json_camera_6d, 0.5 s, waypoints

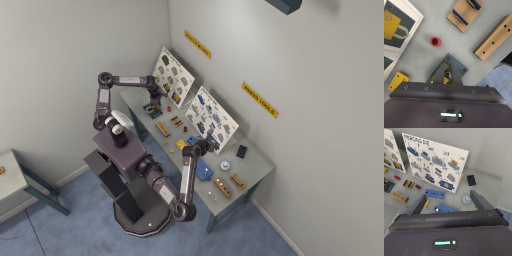R 102 79 1573, 29 -14 95, 89 39 -22, 110. L -252 -169 2032, 11 55 83, -33 81 -49, 15. Base. Camera 2591, 1 -52 -85
{"right": {"position": [0.102, 0.079, 1.573], "rotation": [0.338, -0.911, -0.237, 0.894, 0.390, -0.222], "gripper": 0.110}, "left": {"position": [-0.252, -0.169, 2.032], "rotation": [0.937, 0.220, -0.272, -0.331, 0.806, -0.491], "gripper": 0.015}, "base": [0.000, 0.000, 0.000]}

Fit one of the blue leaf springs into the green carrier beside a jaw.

{"right": {"position": [0.102, 0.079, 1.573], "rotation": [0.337, -0.911, -0.237, 0.894, 0.389, -0.223], "gripper": 0.110}, "left": {"position": [-0.182, -0.130, 2.008], "rotation": [0.924, -0.377, -0.064, 0.300, 0.817, -0.493], "gripper": 0.015}, "base": [0.000, 0.000, 0.000]}
